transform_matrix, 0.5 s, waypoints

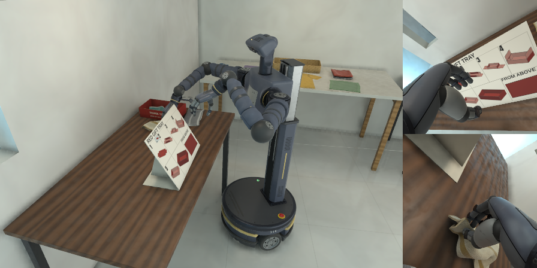R 575 -248 838, 20 -13 -97, 55 83 0, 6, tips 16 39 122, 21 59 125, 4 60 124, -12 56 122, -28 58 109. L 460 171 1096, 13 -3 -99, -97 22 -14, 52, tips 15 -13 124, 21 -80 125, 4 -80 125, -13 -80 122, -28 -82 110. Base. Camera 753 1400 1703, -20 -84 -50, -97 24 -1
right matrix: -0.809 0.554 0.196 0.575 0.539 0.833 -0.127 -0.248 -0.233 0.003 -0.972 0.838; gripper: 0.006; thumb: 0.016 0.039 0.122; index: 0.021 0.059 0.125; middle: 0.004 0.060 0.124; ring: -0.012 0.056 0.122; little: -0.028 0.058 0.109
left matrix: -0.221 -0.966 0.135 0.460 -0.975 0.219 -0.030 0.171 0.000 -0.138 -0.990 1.096; gripper: 0.052; thumb: 0.015 -0.013 0.124; index: 0.021 -0.080 0.125; middle: 0.004 -0.080 0.125; ring: -0.013 -0.080 0.122; little: -0.028 -0.082 0.110
base: 0.000 0.000 0.000

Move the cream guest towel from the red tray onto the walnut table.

right matrix: -0.820 0.549 0.164 0.550 0.540 0.836 -0.100 -0.233 -0.192 0.007 -0.981 0.819; gripper: 0.000; thumb: 0.017 0.045 0.120; index: 0.021 0.054 0.123; middle: 0.004 0.058 0.123; ring: -0.012 0.057 0.121
left index: 0.021 -0.079 0.125; ring: -0.013 -0.079 0.122; little: -0.028 -0.082 0.109
